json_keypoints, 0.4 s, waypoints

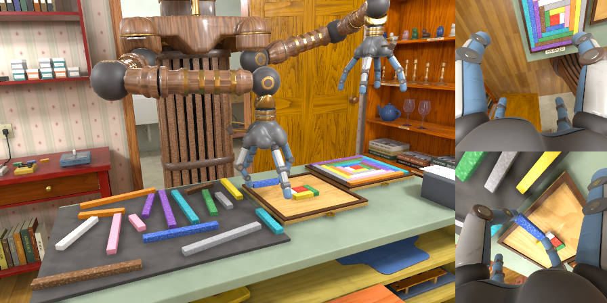R 651 29 74, -1 -1 -100, -2 100 -1, 78, tips 0 -49 179, 135 0 167, 0 48 179, -127 0 171. L 465 553 297, 0 0 -100, 57 -82 0, 195, tips 0 110 179, 110 0 179, 0 -110 179, -110 0 179. Camera 1461 -349 418, -91 30 -27, 32 95 -4
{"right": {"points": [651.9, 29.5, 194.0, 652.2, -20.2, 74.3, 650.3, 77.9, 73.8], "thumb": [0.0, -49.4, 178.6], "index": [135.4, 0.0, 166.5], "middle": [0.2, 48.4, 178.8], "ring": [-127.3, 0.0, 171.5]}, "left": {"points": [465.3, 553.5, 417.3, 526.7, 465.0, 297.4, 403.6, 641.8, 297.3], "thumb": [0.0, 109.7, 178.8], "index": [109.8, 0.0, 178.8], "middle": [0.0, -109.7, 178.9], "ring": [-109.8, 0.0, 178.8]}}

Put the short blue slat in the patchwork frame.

{"right": {"points": [632.0, 107.1, 184.8, 631.1, 65.7, 64.7, 632.0, 149.0, 64.9], "thumb": [0.0, -45.5, 177.3], "index": [135.1, 0.0, 166.8], "middle": [0.2, 42.2, 177.5], "ring": [-127.2, 0.0, 171.5]}, "left": {"points": [464.4, 552.6, 417.7, 525.9, 463.9, 297.9, 402.8, 640.7, 297.5]}}
